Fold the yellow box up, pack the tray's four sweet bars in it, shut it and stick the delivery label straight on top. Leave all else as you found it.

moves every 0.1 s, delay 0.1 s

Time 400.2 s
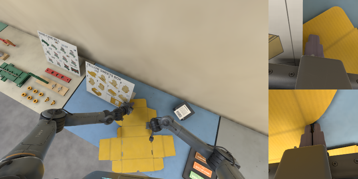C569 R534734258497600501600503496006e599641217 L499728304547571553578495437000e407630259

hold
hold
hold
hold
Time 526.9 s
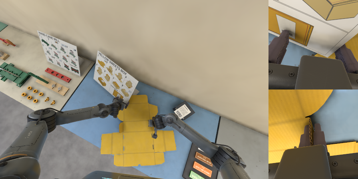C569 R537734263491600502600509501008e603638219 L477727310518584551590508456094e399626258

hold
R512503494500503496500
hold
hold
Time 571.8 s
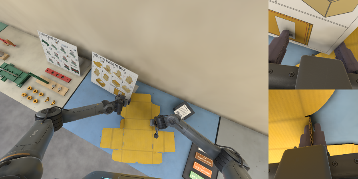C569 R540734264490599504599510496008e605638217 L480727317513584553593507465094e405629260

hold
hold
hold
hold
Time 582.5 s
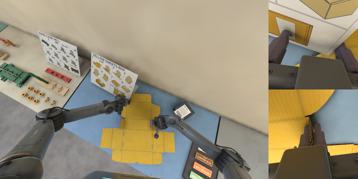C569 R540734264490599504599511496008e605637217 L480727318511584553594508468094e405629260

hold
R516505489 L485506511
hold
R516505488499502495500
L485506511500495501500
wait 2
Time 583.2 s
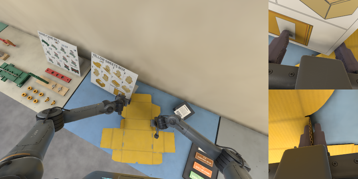C569 R541734264489599504599511495008e605637217 L480727318511584553595508468094e406629260

hold
hold
hold
hold
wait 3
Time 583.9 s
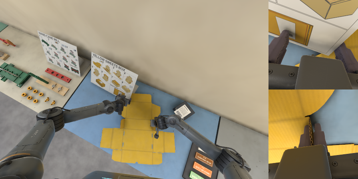C569 R541734263489599504599511495008e606637217 L481727318511584553595508469094e406629260

hold
hold
hold
hold
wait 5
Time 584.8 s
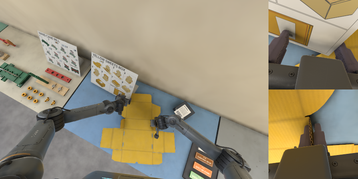C569 R541734263489599504599511495008e606637217 L481727318511584553595508469094e406629260

hold
hold
hold
hold
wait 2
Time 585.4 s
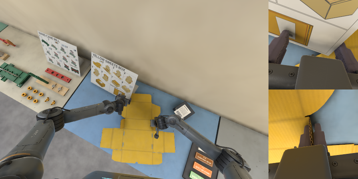C569 R541734263489599504599511495008e606637217 L480727318511584553595508469094e406629260

hold
hold
hold
hold
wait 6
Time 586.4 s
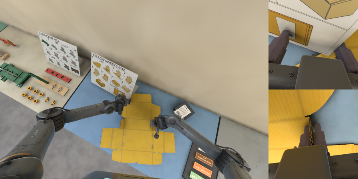C569 R541734263489599504599511495008e606637217 L480727318511584553595508469094e406629260

hold
hold
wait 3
R516505488
hold
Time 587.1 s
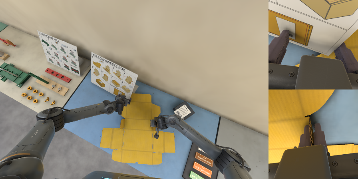C569 R541734263489599504599511495008e605637217 L480727318511584553595508469094e406629260

L484506510500496501500
hold
hold
hold
hold
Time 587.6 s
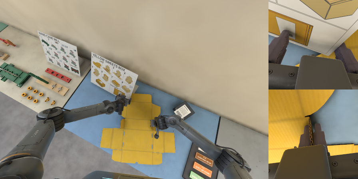C569 R541734263489599504599511495008e606637216 L480727318511584554595508469094e406629260

hold
hold
hold
hold
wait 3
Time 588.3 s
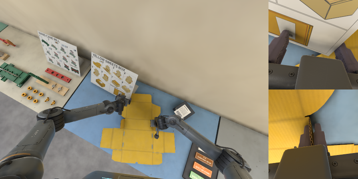C569 R541734263489599504599511495008e606637216 L480727318510584554595508469094e406629260

hold
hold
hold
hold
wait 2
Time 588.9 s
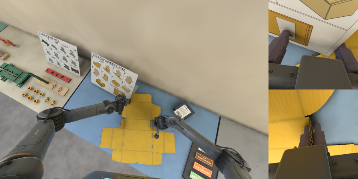C569 R541734263489599504599511495008e606637216 L480727318510584554595508469094e406629260

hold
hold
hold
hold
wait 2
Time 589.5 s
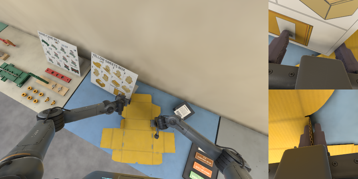C569 R541734263489599504599511495008e606637216 L480727318510584554595508469094e406629260

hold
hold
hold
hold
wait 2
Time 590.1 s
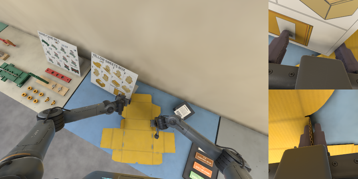C569 R541734263489599504599511495008e606637216 L480727318510584554595508469094e406629260

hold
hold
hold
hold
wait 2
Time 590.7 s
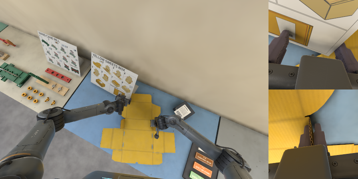C569 R541734263489599504599511495008e606637216 L480727318510584554595508469094e406629260

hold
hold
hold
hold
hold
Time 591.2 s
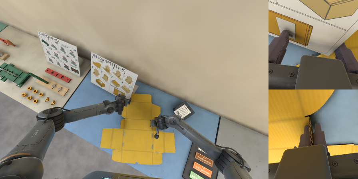C569 R541734263489599504599511495008e606637216 L480727318510584554595508469094e406629260

R516505489
hold
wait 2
L485506511499495501500
hold
